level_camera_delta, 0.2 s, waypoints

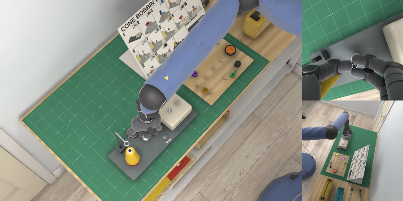R -112 1437 536, -14 99 1, 94 13 33, 0, tips 0 -12 158, 15 8 160, -15 7 160. Base. Camera 2366, -5 90 43, 100 6 0

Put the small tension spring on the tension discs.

R499507500500500500500t500502499i500498499m500499498 B500500500
